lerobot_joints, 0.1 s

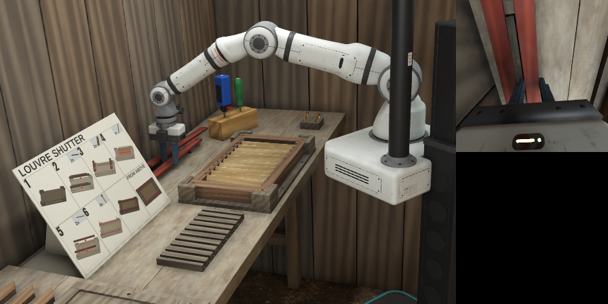R joints -40 68 54 0 58 95, 613 458 25, 0 0 -100, -82 -57 0, 29. Torso joints 529. Base. Camera -1087 1289 769, 79 -49 -36, -55 -83 -7
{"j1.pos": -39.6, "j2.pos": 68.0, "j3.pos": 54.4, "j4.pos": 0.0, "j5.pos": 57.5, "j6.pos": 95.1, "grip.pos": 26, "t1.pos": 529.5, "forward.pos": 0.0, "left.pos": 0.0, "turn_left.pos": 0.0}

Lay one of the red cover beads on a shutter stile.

{"j1.pos": -39.7, "j2.pos": 66.5, "j3.pos": 55.5, "j4.pos": -0.1, "j5.pos": 57.9, "j6.pos": 95.2, "grip.pos": 17, "t1.pos": 529.6, "forward.pos": 0.0, "left.pos": 0.0, "turn_left.pos": 0.0}
